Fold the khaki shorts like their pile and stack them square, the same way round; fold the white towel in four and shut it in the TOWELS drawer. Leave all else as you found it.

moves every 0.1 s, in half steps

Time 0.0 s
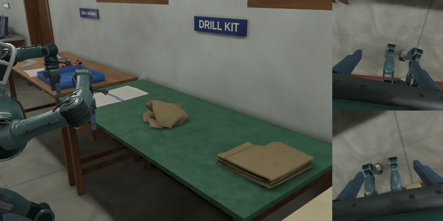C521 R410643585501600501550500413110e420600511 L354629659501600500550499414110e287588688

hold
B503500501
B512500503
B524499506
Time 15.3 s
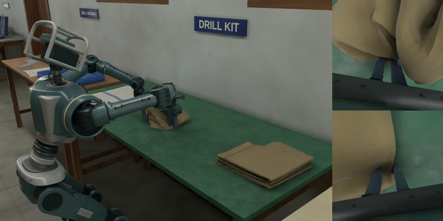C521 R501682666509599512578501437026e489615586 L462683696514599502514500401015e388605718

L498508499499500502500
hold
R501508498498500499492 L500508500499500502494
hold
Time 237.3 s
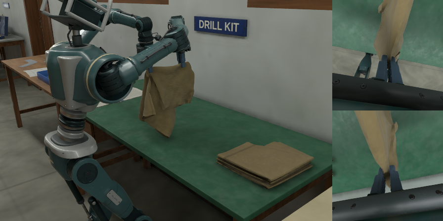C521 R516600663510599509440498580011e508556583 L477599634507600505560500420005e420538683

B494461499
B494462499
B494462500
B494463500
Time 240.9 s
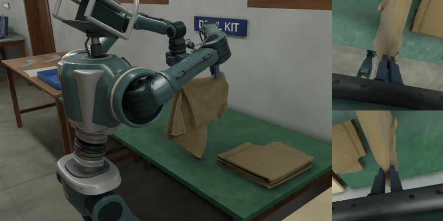C521 R550601610515598515440496580011e537556527 L510600582507600505559500420005e451539627

R524502521512500492500 L524504519
R524502521512500492500 L524504519
R524504519510500491500 L524502519
R524504519510500491500 L523502518
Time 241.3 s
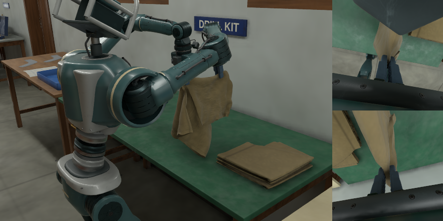C521 R555602614520595523440494580011e538557527 L516601586507600505559500420005e453542627

R523502518512500492500 L523502518
R524502519512500492500 L523504518
R524502519510500491500 L525504517e509504495
R524502519510500491500 L525502517e509504495
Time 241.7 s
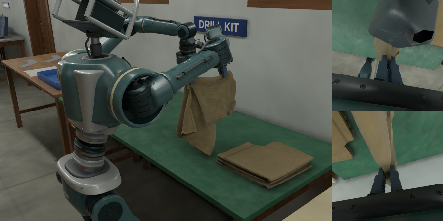C521 R560602618526592531440491579011e538559527 L521602590507600505559500420005e455544627

R523502518509498493500 L523502518e509504495
R524502519511498494500 L523502518
R524502521512500492500 L524502519
R524500519510500491500 L524504519
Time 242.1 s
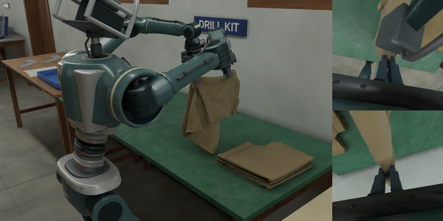C521 R565603623530587538439488578011e538561528 L526603594507600505560500420005e457545626

R519500517509500493500 L520502515
R514502513509500495500 L515502511
R510502507504500495500 L508500508
L503500503
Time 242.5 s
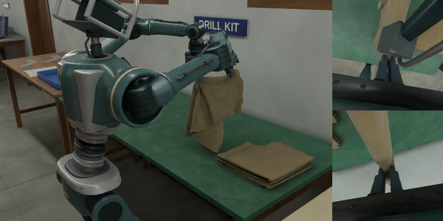C521 R569603625534584542438486577011e539562528 L529604597507600505559500420005e459547625

hold
hold
hold
hold
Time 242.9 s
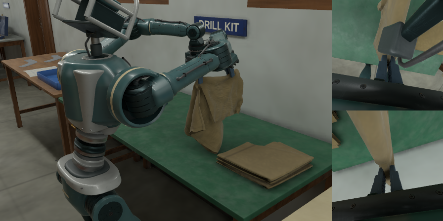C521 R569603626534584542438486577011e539562528 L530604597507600505560500420005e459547625

hold
hold
hold
L500498500
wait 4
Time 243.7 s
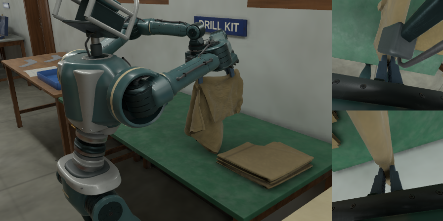C521 R569603626534584542438486577011e539562528 L530603597507600505560500420005e459547625

R502506501 L501506498
R503514499 L503514497
R505524498499500502500 L505522498
R506530496 L506528496498500499500
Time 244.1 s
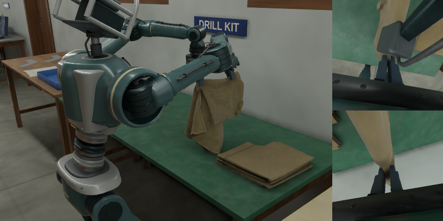C521 R570607625533585542438486577011e539563528 L530607597507600505559500420005e460548625

R506532496499500502500 L505532493
R506534496497500501500 L507532494
R509532495497502501500 L506532496
R508532497497502501500 L506532496e507510499
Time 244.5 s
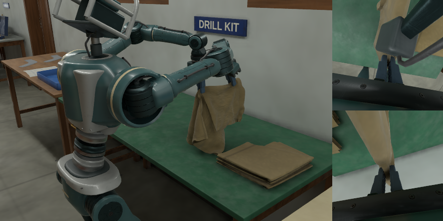C521 R571615624533586540439487578011e540567528 L532615596507600504560499420005e462552626

R506532496498500504500 L507532494498500499500e505508498
R504532495 L507532494
R508530491499500502500 L508530491499500497500
R512528488 L510526487
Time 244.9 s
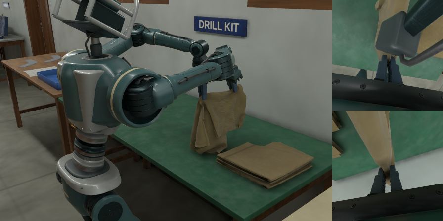C521 R573621623531587539439486578011e541571528 L534622594508600503559498420005e464555625

R513526486497500501500 L511526485
R512528483 L513526484499500497500
R512528483 L513526484
R513526484 L512524483
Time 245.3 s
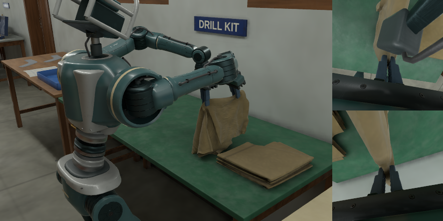C521 R575627620530587538439487578011e543573525 L536627591509600503559497420005e467558623

R513524484 L512524481501500498500
R512526481497500501500 L514526482500500496500
R512526481 L512526481
R513526484 L512526483499500497500
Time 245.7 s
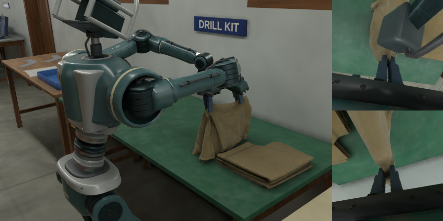C521 R579633616530588537439488578011e545576523 L539633587511599503559496420005e470562621

R513526484 L512526483499500497500
R514526482499500502500 L512526483499500497500e513510486
R513526484 L514524482
R514524482499500502500 L515524480500500496500
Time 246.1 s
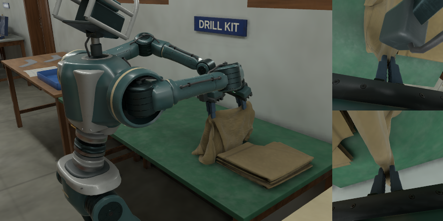C521 R582639612529588537439487578011e546579520 L542639583513599502559494420005e473564618

R513524479497500501500 L515524480
R513522479 L513522479
R515522480 L513522479
R516522478499500502500 L514522478499502497500
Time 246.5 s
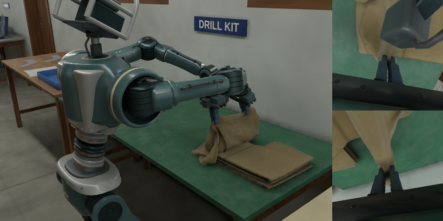C521 R584643608529589536439488578011e548581517 L545643579514599502559494420005e476568614

R515522480 L516522478
R515522480497500501500 L515522480499500497500
R516522478 L513522479
R513522479 L513520479499500497500
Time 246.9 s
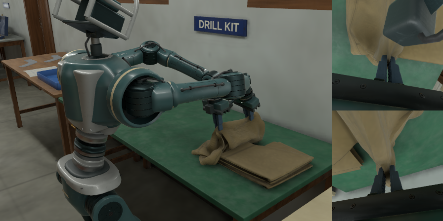C521 R588649603528590535439488579011e549584515 L549649574516599502559492419005e479572610

R512518483499500502500 L512516481
R509514489 L510512487501500498500
hold
L501502498
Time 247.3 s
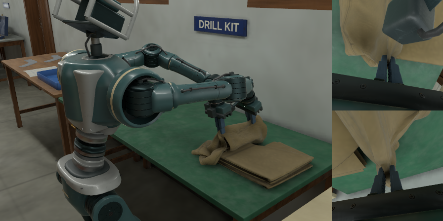C521 R590651601527590534439488579011e549586513 L551651572517599502559492419005e480575607

R500498500
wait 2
R496492505 L496492505
R491482511501500498500 L491482511e493480512
R486470518 L485470520e487470521
